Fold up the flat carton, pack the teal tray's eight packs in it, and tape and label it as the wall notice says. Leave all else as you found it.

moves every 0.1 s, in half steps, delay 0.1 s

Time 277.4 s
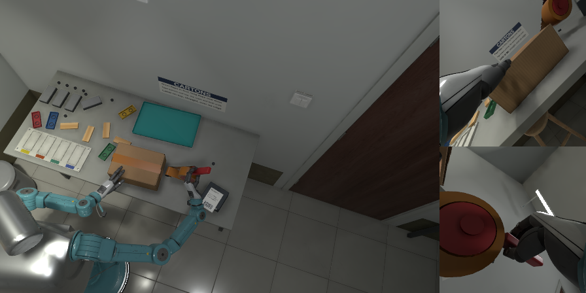C566 R496891387532494594440422515016t513529624i522559624m504562625e456889287 L391929378523589539456545422029t556396574i527357597m504347602e296901352

R487506502508500533500
R497504503508498536500
R499504502510500538500
R499502502510500538500t510529489i499489496
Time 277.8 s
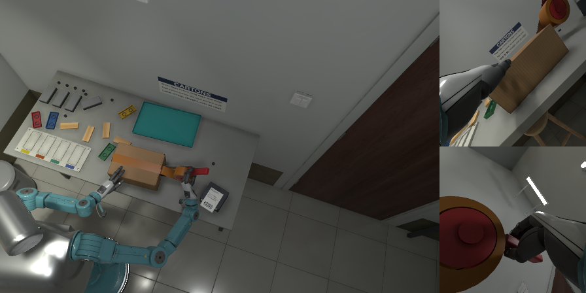C566 R493892388533496594459409510016t510529624i522558624m504563625e452894284 L391929378523589539456545422030t556396574i527357597m504346602e296901352

R499504502509500539500
R500504503509500539500t515529489i499492497
R499504502510500538500
R499502502506500524500t519529490i499495498
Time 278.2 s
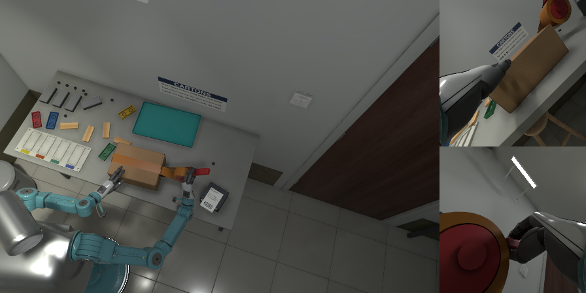C566 R493893388534499594485401504016t505528623i521555623m505564625e448899284 L391929378523589539456545422030t556396574i527357597m504346602e296901352

Rt521529489 Li500512512
Rt523529489i499496498
Rt523529490i499497499
R497498503
R498490506 Li500512511
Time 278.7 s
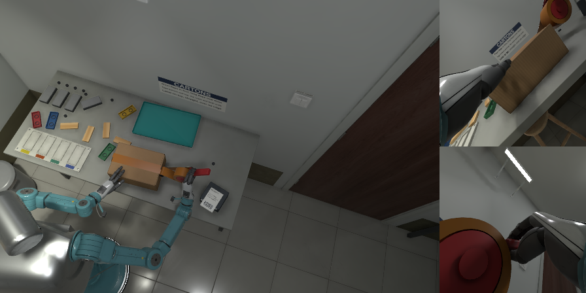C566 R493893387534499594490401503017t504528623i520555623m505565626e446900283 L391929378523589539456545422030t556396574i527356597m504346602e296901352

R498484509
R499490507502500504500
R499500504
R499510504
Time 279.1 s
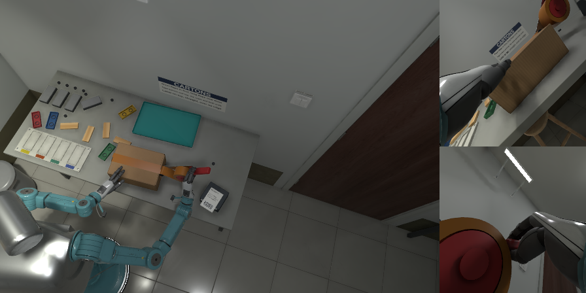C566 R494891388534499594490400502017t504528623i520555623m505565626e447900284 L391929378523589539456545422030t556396574i527356597m504346602e296901352

R496516505 Lm501517515
R496520505 Li500512512
R496520502
R496518502t522528491i500498499
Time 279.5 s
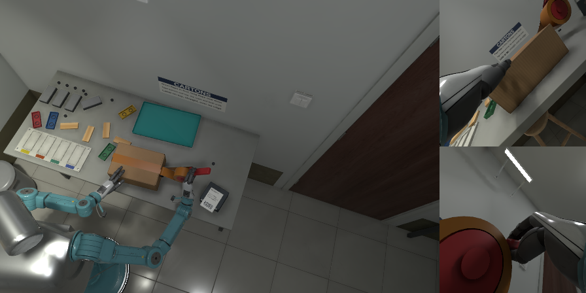C566 R494895388534499594491400502017t504528623i520555623m505565626e446901285 L391929378523589539456545422030t556396574i527356597m504346602e296901352

R497518503 Lm502517515
R496520505
R497520503
R497514503
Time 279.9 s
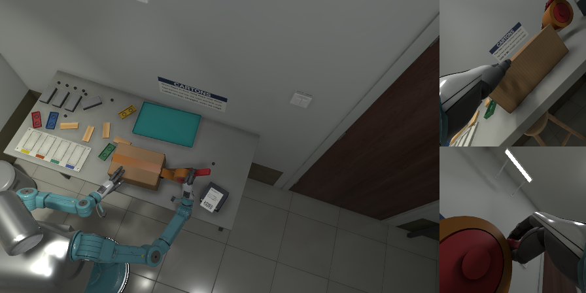C566 R494898388534499594491400502017t504528623i520555623m505565626e445901287 L391929378523589539456545422030t556396574i527356597m504347602e296901352

R497508503500500500500 Lm502517516
R500500503496500489500t523529490i500497499m499487495 Li501513511
R506490500492502475500
R510484498492502467500
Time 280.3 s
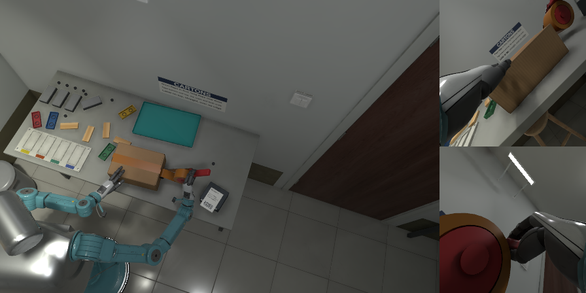C566 R494899388534498594484401504017t507528624i521556623m504564626e446901288 L391929378523589539456545422030t556396574i527357597m504346602e296901352

R510484498493502465500
R510482498492502467500i499495498m500490496
R511482496492504467500
R513484498492504467500t514529489i499492497 Li500512512
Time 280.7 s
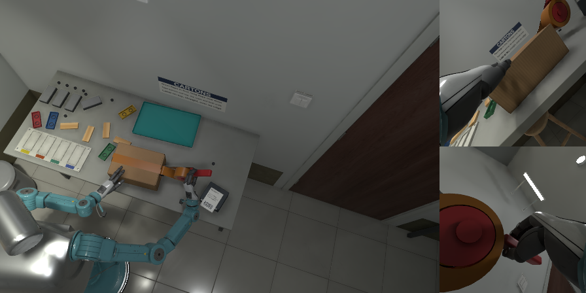C566 R496896387535495594458410510017t515527625i521558624m503561625e450896288 L391929378523589539456545422029t556396574i527357597m505346602e296901352

R513486498492502467500t512530488i500490497 Lm501518515
R513484498492502467500 Li499512512
R513482498492502467500t506529488i500487495
R506478500492502467500e523464491
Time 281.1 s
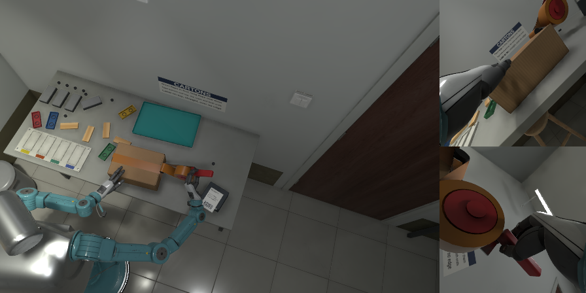C566 R498892386534491593434427517015t524530624i521561625m503560624e456890288 L391929378523589539456545422029t556396574i527357597m505347602e296901352

R499472502489500467500t502527489m501494497e526460482 Lm501518516
R490466502487498466500
R486462504486498467500t501527489 L494526498
R485462505486498467500 L496512505e505490510
